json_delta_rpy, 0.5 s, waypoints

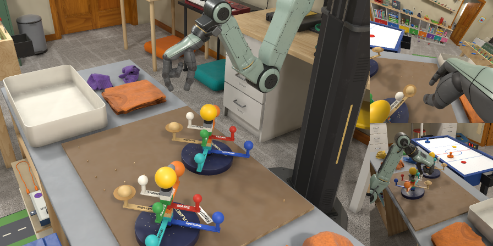R 541 180 995, 3 25 -97, 99 -12 0, 16, tips 20 31 149, 21 81 150, 8 52 89, -13 49 80. Base. Camera 691 1274 1543, -13 -84 -53, -99 16 0

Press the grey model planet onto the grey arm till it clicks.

{"done": true}
